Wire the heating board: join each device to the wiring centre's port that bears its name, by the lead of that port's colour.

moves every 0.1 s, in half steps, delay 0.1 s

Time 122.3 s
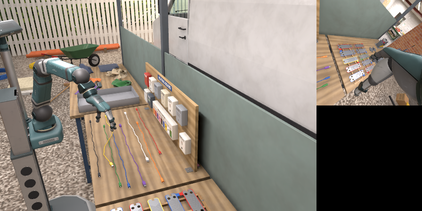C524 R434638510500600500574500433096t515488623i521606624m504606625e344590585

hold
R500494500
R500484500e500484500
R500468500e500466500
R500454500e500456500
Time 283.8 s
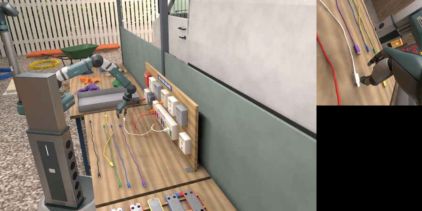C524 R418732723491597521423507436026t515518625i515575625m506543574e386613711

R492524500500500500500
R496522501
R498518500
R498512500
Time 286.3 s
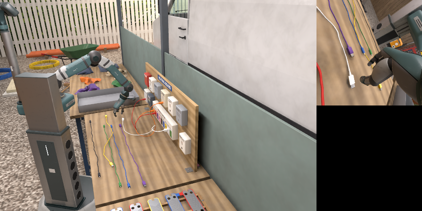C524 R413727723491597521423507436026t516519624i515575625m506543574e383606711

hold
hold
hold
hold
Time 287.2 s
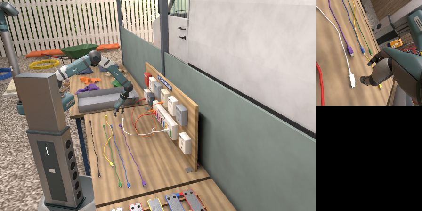C524 R412727723491597521424507436026t516519624i515575625m506543574e383606711

R509482477523484478500i500496500
R502492472521484476500t500503500i500496500
R499500467521484476500t499503500i499496500
R497504465520482476500
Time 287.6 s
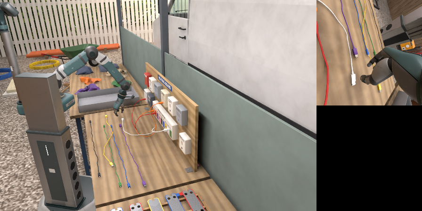C524 R415724719504593537435530430019t516523624i515570625m506543574e378594703

R495508464518482473500t500499500i499500500
R495508464516482473500t500508498i501491498m500500499
R494508462512482472500t500502500i500499500m500500501
R494508462510482471500t501508499i502491498m500500499
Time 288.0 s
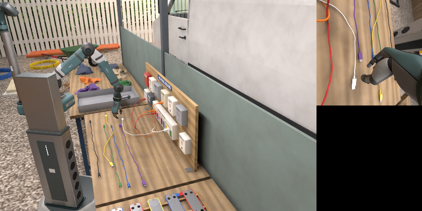C524 R415725711515586549452550428013t515527623i515565625m506543574e375587696

R496506462508480471500t500498501i500503501m500500501
R496506462506480471500t501505499i501494499m500500499
R498504463504480470500t500497501i499505501m500500501
R498502463502480470500
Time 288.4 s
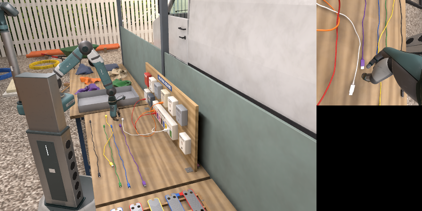C524 R414726704524579556472561426010t515529624i516564625m507543574e374585692

R500502461498480471500i499505501
R501500459496482471500
R503498458494482470500
R503496456492482470500
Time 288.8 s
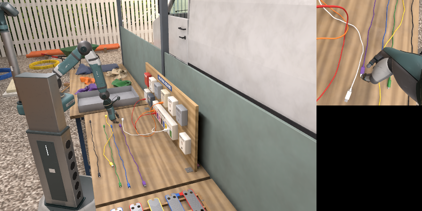C524 R414726696531573560497564423013t515527624i515567625m507543575e374584686

R505498446488484471500
R506500442487486473500
R504502460491492484500
R501500484497498493500
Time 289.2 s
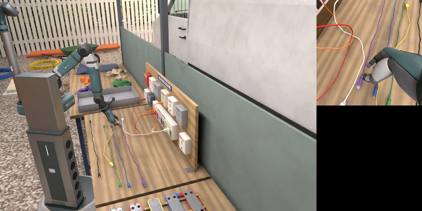C524 R416726686539571559520556420014t515527624i515567625m507543575e376586679

hold
hold
R500500498500500500500
B500500507
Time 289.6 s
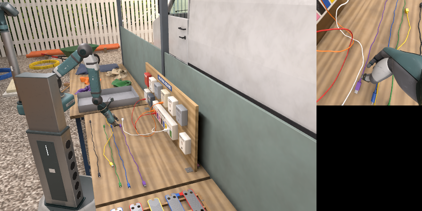C524 R416726684541570558522554419014t515527624i515567625m507543575e377587678

B500500519
R500500502 B500500534
B500500546
B500500557
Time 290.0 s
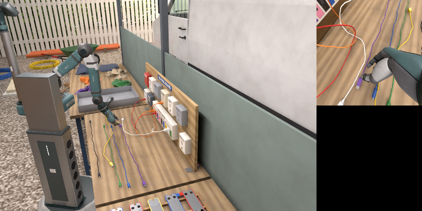C524 R415726691537570561528554421014t515527624i515567625m507543575e376587684

R500500502 B500500566
B500500572
B500500576
B500500577
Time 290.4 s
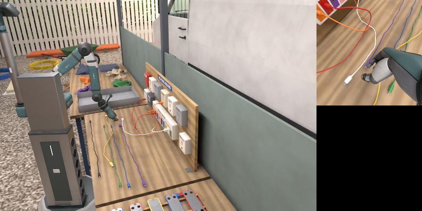C524 R409726709526570566541554426014t515527624i515567625m507543575e372587694

B500500576
B500500572
B500500566
B500500557
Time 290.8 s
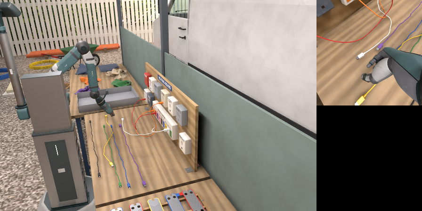C524 R395726733509570570557554439014t515527624i515567625m507543575e363587710

B500500546
R500500500 B500500534
B500500520
R500500498 B499500507
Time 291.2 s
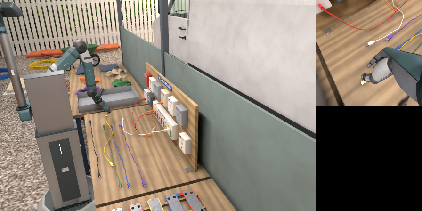C524 R387726742501570571564554446014t515527624i515567625m507543575e358587715

B491500500
B479500499
B465500500
B454500500
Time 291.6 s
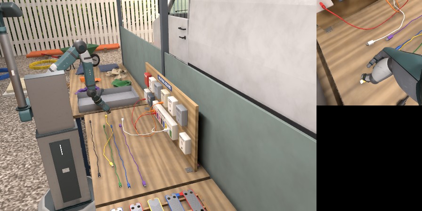C524 R387726740500571571565554446014t515527624i515567625m507543575e359587712

B445500500
B439500500
B436500500
B436500500
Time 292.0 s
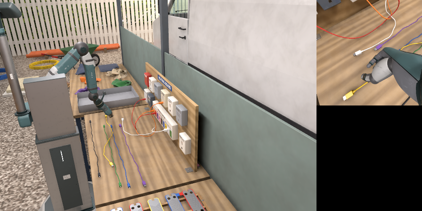C524 R396726719500571571565554447014t515527624i515567625m507543575e367587691

B439500500
B444500500
B452500500
B464500500
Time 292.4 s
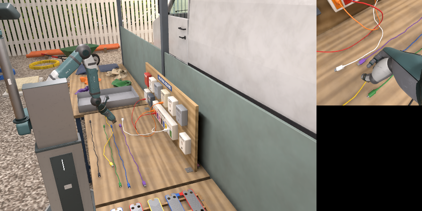C524 R405726695500570571565554447014t515527624i515567625m507543575e377587667

B476500500
B489500500
B498500494
B501500483
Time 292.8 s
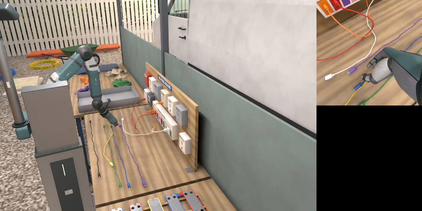C524 R410726684500570571565554447014t515527624i515567625m507543575e382587657

B501500468
R503500497 B500500455
B500500444
B500500435
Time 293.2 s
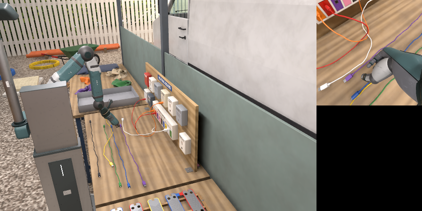C524 R416726678506570571560554441014t515527624i515567625m507543575e385587653

B500500428
B500500424
R500500498 B500500423
B500500425
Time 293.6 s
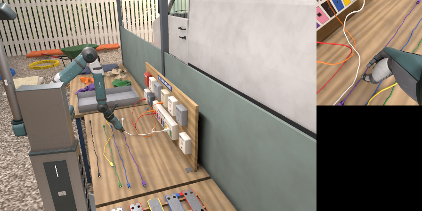C524 R428726659520571568547554430014t515527624i515567625m507543575e393587641

B500500429
B500500435
B500500443
B500500455
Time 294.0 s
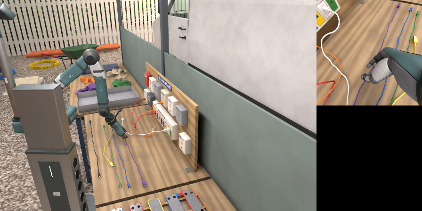C524 R437726637534571562531554422014t515527624i515567625m507543575e399587627

R500500500 B500500467
R500500502 B500500481
hold
hold
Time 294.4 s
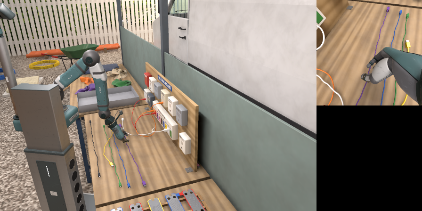C524 R439726626540570558523554419014t515527624i515567625m507543575e400587620

hold
hold
R510482522499490496500
R518468549496480489500
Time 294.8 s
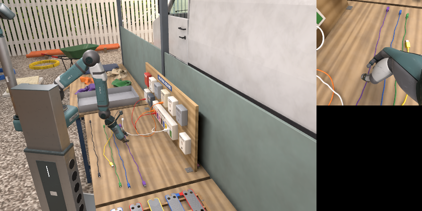C524 R439726627540570559524554419014t515527624i515567625m507543575e400586621

R510474576497472487500
R495494591497470487500
R483506597497468487500
R479512600497466487500
